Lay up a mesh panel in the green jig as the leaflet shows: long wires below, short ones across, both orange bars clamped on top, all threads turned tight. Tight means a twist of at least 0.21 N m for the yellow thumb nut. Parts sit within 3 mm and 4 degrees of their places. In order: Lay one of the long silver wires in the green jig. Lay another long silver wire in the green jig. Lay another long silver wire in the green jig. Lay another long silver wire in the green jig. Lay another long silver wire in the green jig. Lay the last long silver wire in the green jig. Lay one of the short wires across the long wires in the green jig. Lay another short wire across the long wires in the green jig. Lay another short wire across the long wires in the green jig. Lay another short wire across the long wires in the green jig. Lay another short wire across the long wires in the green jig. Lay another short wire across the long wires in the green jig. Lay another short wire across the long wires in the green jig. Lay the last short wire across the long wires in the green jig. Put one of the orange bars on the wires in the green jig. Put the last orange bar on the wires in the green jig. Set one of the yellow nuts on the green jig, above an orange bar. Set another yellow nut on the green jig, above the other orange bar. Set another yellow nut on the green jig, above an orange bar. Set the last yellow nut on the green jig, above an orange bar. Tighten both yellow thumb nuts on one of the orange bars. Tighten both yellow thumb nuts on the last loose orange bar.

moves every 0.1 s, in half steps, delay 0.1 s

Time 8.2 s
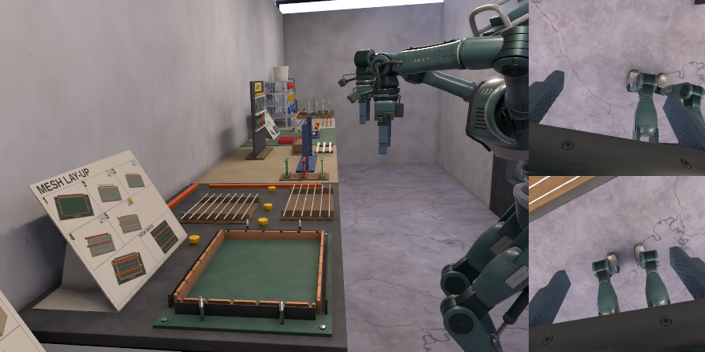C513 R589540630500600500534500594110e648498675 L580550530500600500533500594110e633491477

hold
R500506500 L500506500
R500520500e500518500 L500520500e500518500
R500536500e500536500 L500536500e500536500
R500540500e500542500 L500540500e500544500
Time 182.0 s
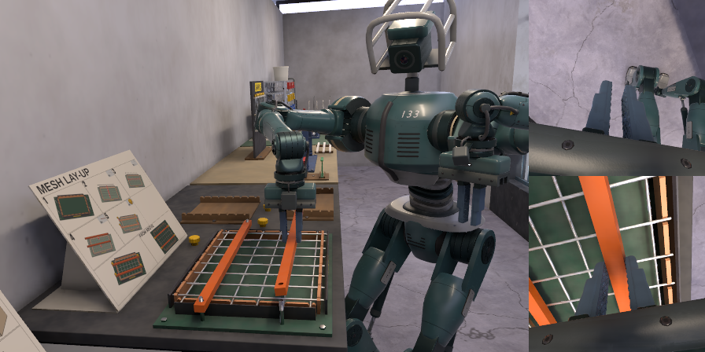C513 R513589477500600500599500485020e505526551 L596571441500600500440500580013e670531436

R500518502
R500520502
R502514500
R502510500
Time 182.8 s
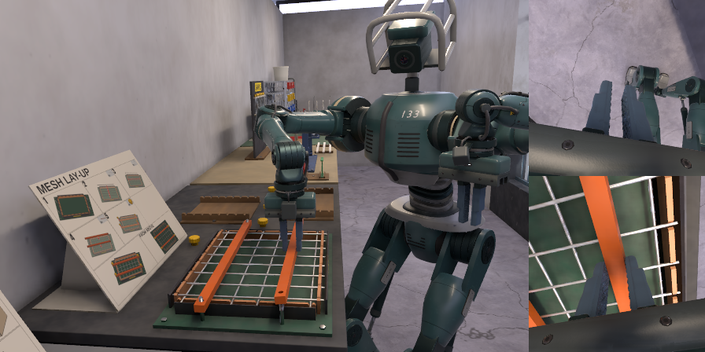C513 R513595477500600501599500484020e504529550 L596571441500600500440500580013e670531436

hold
hold
R503494497
R503492495
R504494499
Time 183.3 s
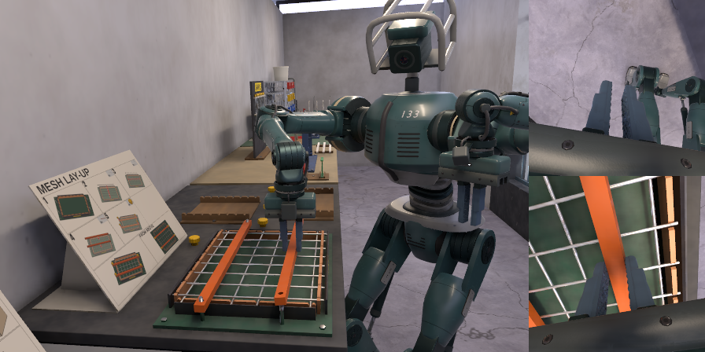C513 R513595477500600501599500484020e505529550 L596571441500600500440500580013e670531436

R504496501
R503496503
R499498504
R497498503
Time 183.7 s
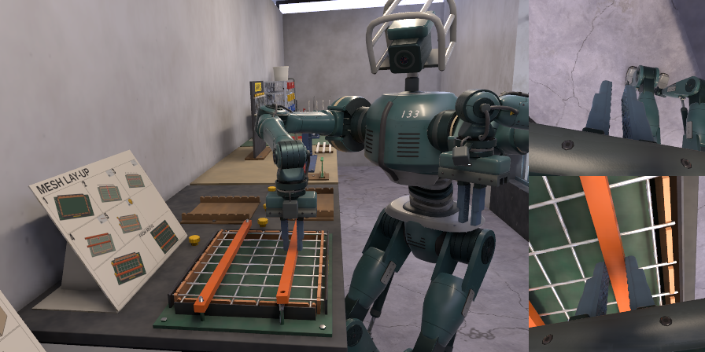C513 R513594477500600501599500485020e504529550 L596571441500600500440500580013e670531436

R496498501
R496498499
R497498497
R499498496
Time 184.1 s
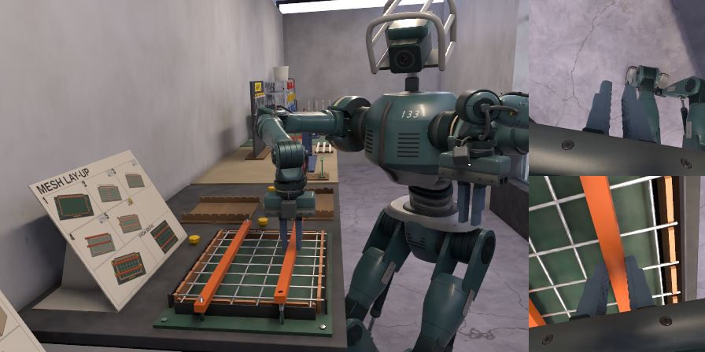C513 R512594477500600501599500484020e504529550 L596571441500600500440500580013e670531436

R501496496
R503496497
R505496497
R502498499
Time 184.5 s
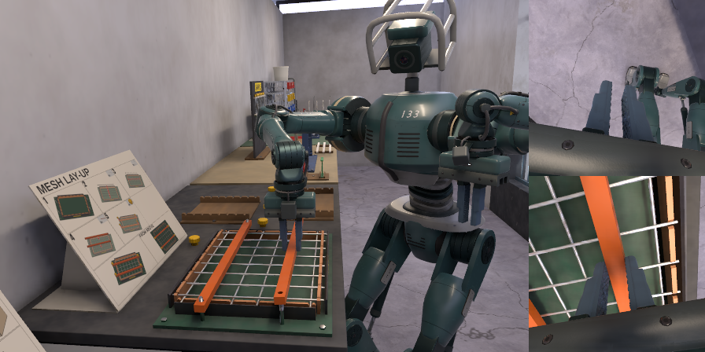C513 R513595477500600501599500485020e505529550 L596571441500600500440500580013e670531436

R502500500
R500502502
hold
hold
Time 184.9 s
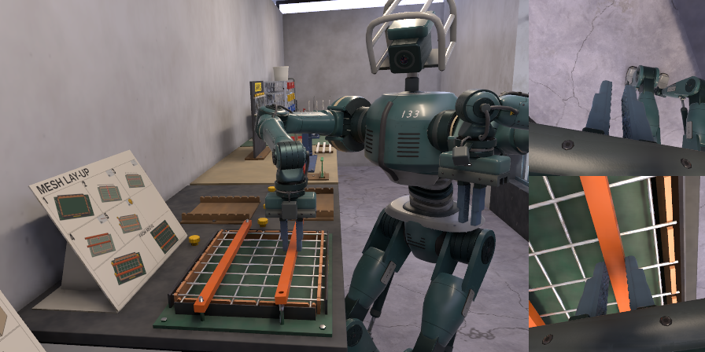C513 R513595477500600500599500485020e504529550 L596571441500600500440500580013e670531436

hold
R504494501
R503492503
hold
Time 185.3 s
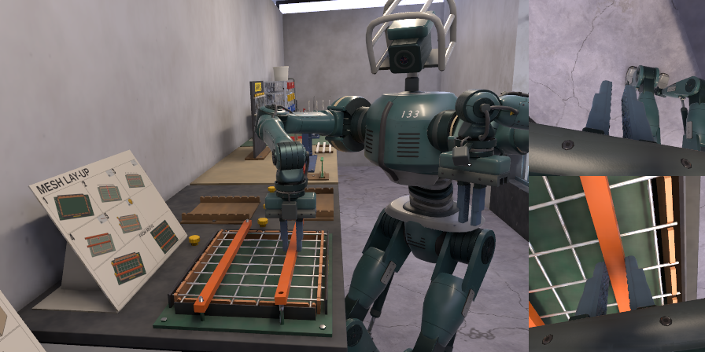C513 R513595477500600501599500485020e504529550 L596571441500600500440500580013e670531436

R498496501
R496498501
R494498499
R499498498
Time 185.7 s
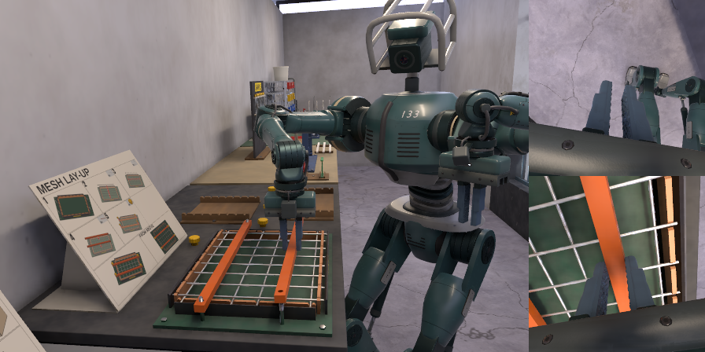C513 R512594477500600501599500484020e504529550 L596571441500600500440500580013e670531436

R501496496
R503496497
R505498497
R504498499
